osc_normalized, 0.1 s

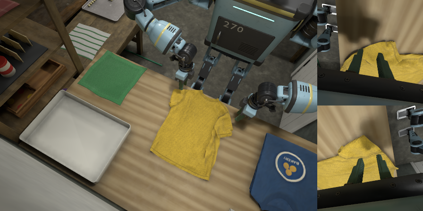R 353 -156 78, 12 11 -99, -99 9 -11, 30. L 378 161 76, 12 -14 -98, 99 -1 12, 33. Base. Camera 961 -24 991, -43 -18 -89, -47 88 4

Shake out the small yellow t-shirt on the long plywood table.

[0.063, -0.057, 0.013, -0.006, 0.058, -0.036, 0.34, 0.093, 0.044, 0.012, 0.025, 0.058, 0.008, 0.35, 0.000, 0.000, 0.000]
